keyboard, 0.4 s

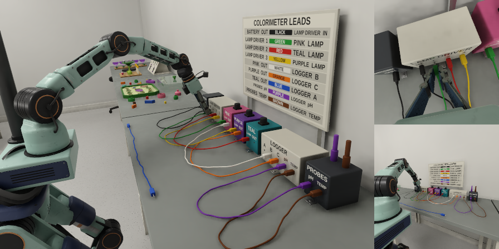R 65 426 1405, 40 91 11, 27 0 -96, 13. Base. Camera 1266, -2 33 94, 100 7 0

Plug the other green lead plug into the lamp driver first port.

> d16 w4 x12
